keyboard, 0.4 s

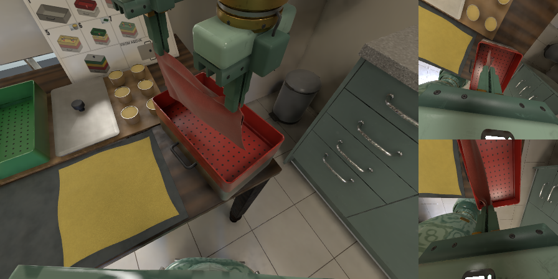R 39 210 208, 0 100 0, 75 0 66, 3. L -95 210 355, -1 100 0, 74 1 67, 2. Base. Head 2 57. Camera 1248, 0 84 55, 100 0 0

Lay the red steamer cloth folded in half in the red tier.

R> a14 f27 s31 e3 L> a8 f27 s25 e3 x2
